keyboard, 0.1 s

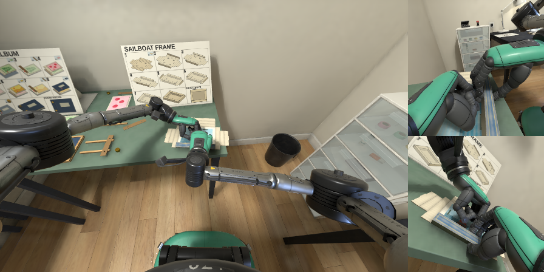R -26 462 332, 2 90 43, 7 -43 90, 19, tips 14 26 125, 21 59 124, 4 61 125, -12 61 121, -28 58 109. L -35 473 356, 33 81 -48, -94 24 -25, 0, tips 21 -44 80, 17 -49 125, 6 -44 74, -10 -40 66, -23 -39 59. Base. Head 1 41. Camera 489, 0 77 63, 100 0 0

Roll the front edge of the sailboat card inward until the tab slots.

R> x15 L> f1 s1 index 0 0 1
